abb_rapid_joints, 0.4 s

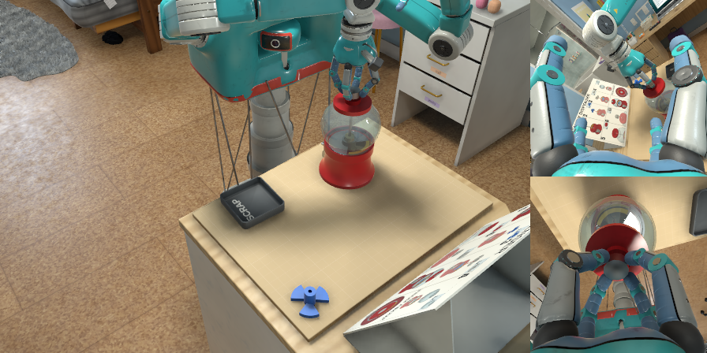R joints 117 42 -85 86 -62 89 35, 460 -75 241, 2 0 -100, -85 -53 -2, 27, tips 0 -23 123, 19 0 124, 0 18 123, -20 0 124. L joints 57 31 12 133 -95 80 -76, 375 118 409, 35 -93 -7, -94 -35 0, 126, tips 0 73 123, 73 0 123, 0 -73 123, -73 0 123. Torso joints 377. Camera 1170 -707 863, -64 37 -68, 53 85 -4
T_ROB_R: MoveAbsJ [117.4,41.6,-85.3,85.8,-62.0,89.5,35.1], vmax, fine, tool0;
T_ROB_R: g_MoveTo 27.2;
T_ROB_R: Set_thumb [0.0,-22.9,123.3];
T_ROB_R: Set_index [18.7,0.0,124.0];
T_ROB_R: Set_middle [0.0,17.7,123.3];
T_ROB_R: Set_ring [-20.4,0.0,123.6];
T_ROB_L: MoveAbsJ [56.8,31.1,11.7,132.5,-95.4,80.1,-76.3], vmax, fine, tool0;
T_ROB_L: g_MoveTo 126.1;
T_ROB_L: Set_thumb [0.0,72.7,123.1];
T_ROB_L: Set_index [72.8,0.0,123.1];
T_ROB_L: Set_middle [0.0,-72.8,123.1];
T_ROB_L: Set_ring [-72.8,0.0,123.1];
Set_torso [377.1];

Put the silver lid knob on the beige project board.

T_ROB_R: MoveAbsJ [113.6,40.7,-79.2,85.4,-66.1,93.6,-11.4], vmax, fine, tool0;
T_ROB_R: g_MoveTo 8.9;
T_ROB_R: Set_thumb [0.0,-14.8,120.4];
T_ROB_R: Set_index [7.0,0.0,118.0];
T_ROB_R: Set_middle [0.0,5.7,118.2];
T_ROB_R: Set_ring [-9.1,0.0,118.5];
T_ROB_L: MoveAbsJ [56.7,31.1,11.8,132.6,-95.3,80.1,-76.3], vmax, fine, tool0;
